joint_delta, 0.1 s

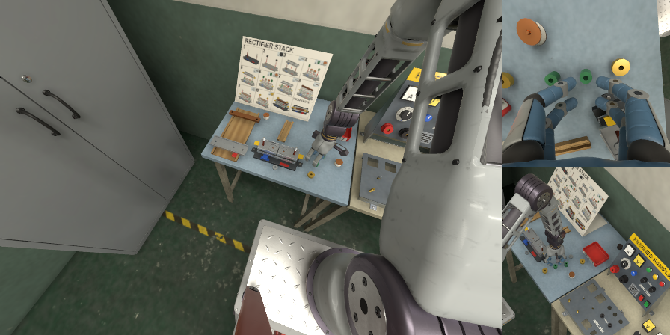R joints -9 49 119 0 12 -146, 652 71 865, 0 0 -100, -90 43 0, 29, tips 18 -22 147, 18 23 146, -18 22 146, -18 -22 146. Torso joints 548. Camera 186 210 1502, 46 15 -88, 31 -95 0

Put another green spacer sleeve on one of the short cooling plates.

R500526492501481500499t500501500i500500500m500500500r500500500
